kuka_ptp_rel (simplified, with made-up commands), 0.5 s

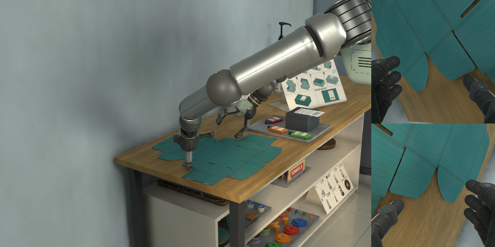R joints 57 35 -85 60 -24 1 65, 723 -184 801, 52 44 -73, 56 47 68, 86, tips 0 -51 145, 23 53 147, 0 53 147, -23 53 147. L joints 58 35 -87 67 -26 -4 66, 697 141 801, 48 -44 -76, -55 53 -65, 89, tips 0 53 145, 23 -54 147, 0 -54 147, -23 -54 147. Torso joints 807. Base. Camera -365 1400 1473, 61 -73 -32, -77 -63 -4

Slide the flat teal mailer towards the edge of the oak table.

R: PTP_REL {A1 0.63, A2 2.80, A3 -1.49, A4 5.40, A5 -1.68, A6 -0.88, A7 -0.18}
R: GRIP(97.7)
R: SET_thumb({thumb_x 0.0, thumb_y -17.4, thumb_z -1.5})
R: SET_index({index_x 0.0, index_y 6.2, index_z -0.2})
R: SET_middle({middle_x 0.0, middle_y 6.3, middle_z -0.2})
R: SET_ring({ring_x 0.0, ring_y 6.2, ring_z -0.2})
L: PTP_REL {A1 0.15, A2 2.07, A3 -0.56, A4 4.08, A5 -1.86, A6 -0.56, A7 -0.77}
L: GRIP(92.6)
L: SET_thumb({thumb_x 0.0, thumb_y 11.7, thumb_z -1.0})
L: SET_index({index_x 0.0, index_y -5.2, index_z 0.0})
L: SET_middle({middle_x 0.0, middle_y -5.1, middle_z 0.0})
L: SET_ring({ring_x 0.0, ring_y -5.1, ring_z 0.0})
